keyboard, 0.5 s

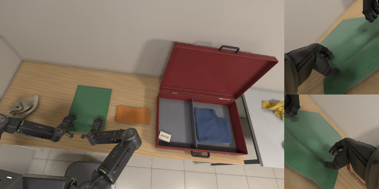R -206 1150 304, 0 98 19, 0 -19 98, 31, tips 13 17 104, 18 60 105, 3 61 106, -11 61 102, -23 63 92. L -384 1151 316, 3 98 19, -15 19 -97, 36, tips 13 -14 104, 18 -63 105, 3 -63 105, -11 -63 102, -23 -65 92. Base. Camera 1965, 11 89 45, 99 -12 0

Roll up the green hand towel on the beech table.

R> a1 r18 s8 i2 z3 L> r18 s8 i2 x2 thumb 0 -1 0
